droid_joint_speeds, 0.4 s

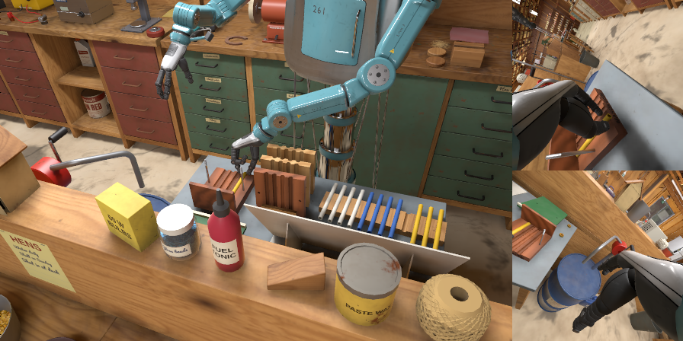R joints 9 50 -5 116 40 -75 24, 441 -367 234, 0 0 -100, 100 0 0, 96, tips 15 -12 123, 21 106 124, 4 106 125. L joints 40 -3 -64 53 37 -37 -32, 484 -81 45, 30 9 -95, -27 96 0, 6, tips 15 -32 124, 15 -62 125, 7 -43 72. Torso joints 504. Base. Camera 1190 554 835, -59 -49 -64, -60 80 -6

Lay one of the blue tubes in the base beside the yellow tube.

[0.03, 0.02, 0.01, 0.03, 0.03, -0.05, 0.01, 0.00, 0.000, 0.000, 0.000, 0.000, 0.000, 0.000, 0.000, 0.000, 0.000, 0.13, 0.17, -0.14, 0.43, -0.02, -0.25, 0.33, 0.93, 0.000, 0.000, 0.000, 0.000, 0.000, 0.000, 0.000, 0.000, 0.000, 0.002, 0.000, 0.000, 0.000]
